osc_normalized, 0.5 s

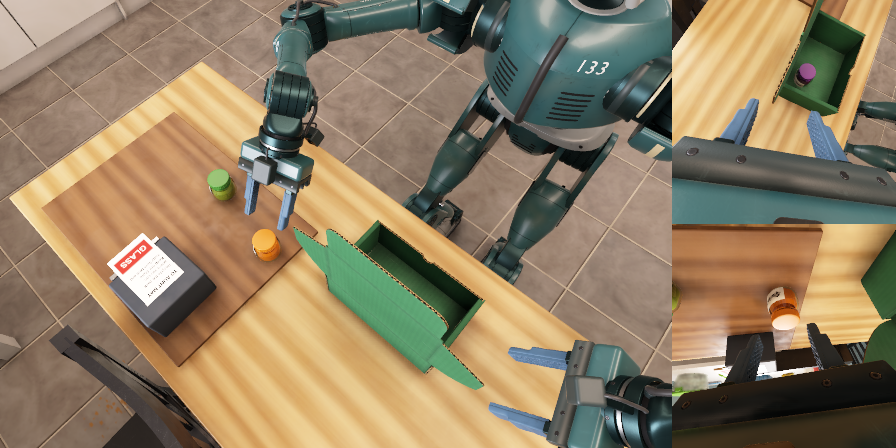R 615 -219 103, 56 13 -82, -23 97 0, 56. L 610 220 192, 14 -61 -78, -98 -22 0, 62. Base. Camera 786 123 741, -32 -33 -89, -66 75 -4

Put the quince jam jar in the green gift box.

[0.142, 0.053, -0.247, 0.000, 0.000, 0.000, -0.09, 0.000, 0.000, 0.000, 0.000, 0.000, 0.000, -0.12, 0.000, 0.000, 0.000]
